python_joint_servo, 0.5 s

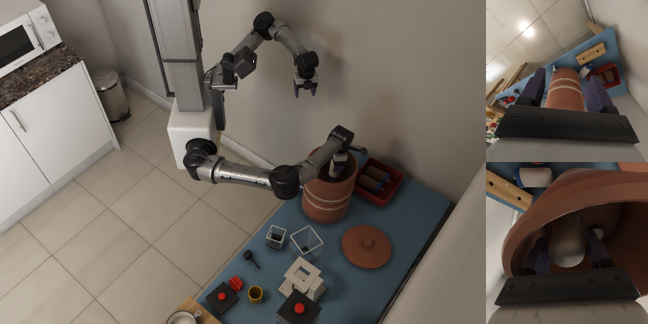R joints 102 24 -100 77 -78 87 -133, 612 -119 986, 0 0 -100, 10 -100 0, 59. L joints 129 38 -108 104 -60 90 -17, 471 170 1129, 0 0 -100, 98 20 0, 64. Torso joints 242. Base. Camera 360 -1265 2432, -8 62 -78, 100 7 -5
right.servo_j([1.774, 0.418, -1.740, 1.351, -1.369, 1.526, -2.324])
right.gripper.move(0.059)
left.servo_j([2.246, 0.668, -1.890, 1.822, -1.039, 1.566, -0.302])
left.gripper.move(0.064)
torso.move(0.242)
base.move(0.000, 0.000, 0.000)

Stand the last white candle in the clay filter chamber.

right.servo_j([1.779, 0.417, -1.746, 1.352, -1.365, 1.522, -2.168])
right.gripper.move(0.039)
